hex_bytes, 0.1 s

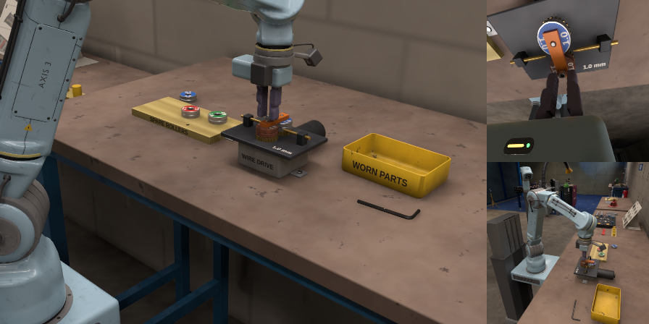R 57 366 984, 0 100 0, 77 0 -64, 15. Camera 478, 1 43 90, 100 -2 0

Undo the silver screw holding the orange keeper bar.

7F57FB80681680BA64CC3
